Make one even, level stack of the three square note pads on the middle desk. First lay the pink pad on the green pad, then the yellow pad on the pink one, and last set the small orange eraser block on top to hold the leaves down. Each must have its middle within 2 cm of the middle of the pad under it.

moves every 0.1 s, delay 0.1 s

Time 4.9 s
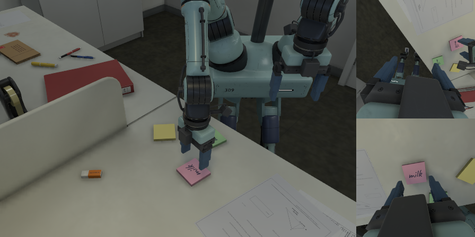C540 R510656394500600499441501581068e510546451 L569610398500600500400500500094e615539455

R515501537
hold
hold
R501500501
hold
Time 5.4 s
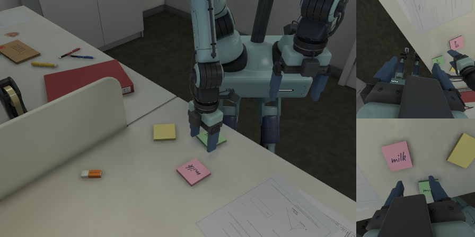C540 R515656405499600500443500582068e510542456 L569610398500600500400500500094e615539456

hold
R495502490500499500526
R490503478
R484505464500498500500
R481505457500497499500
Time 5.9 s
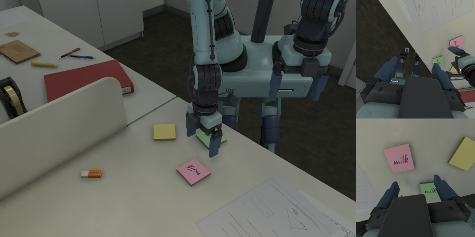C540 R514657402500600500442500582094e510543454 L569610398500600500400500500094e615539456

R482508459
R485510467
R491511479500499500500
R495509489
hold
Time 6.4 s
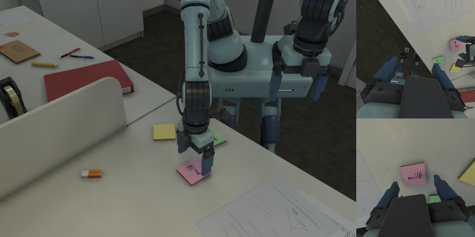C540 R507660388500600500440500580094e509553445 L569610398500600500400500500094e615539456

hold
hold
hold
R499508499
R499516498
R499522498
